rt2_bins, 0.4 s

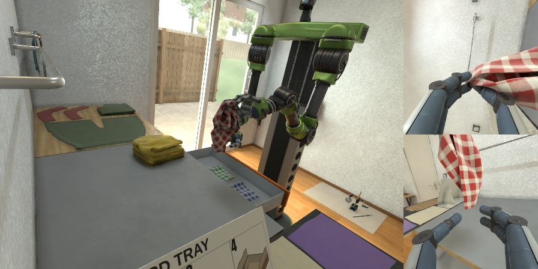R 554 81 991, 88 47 0, 47 -88 0, 32, tips 0 -25 146, 12 24 147, -12 24 147. L 638 176 1218, 96 -23 17, 16 -4 -99, 0, tips 0 6 146, 12 -7 147, -12 -5 147. Base. Camera 1238 724 1382, -59 -72 -36, -80 59 12

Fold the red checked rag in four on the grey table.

0 128 128 128 128 128 128 191 128 128 128 128 128 128 128 128 128 124 123 128 128 128 155 255 128 128 128 128 128 128 128 128 128 128 128 128
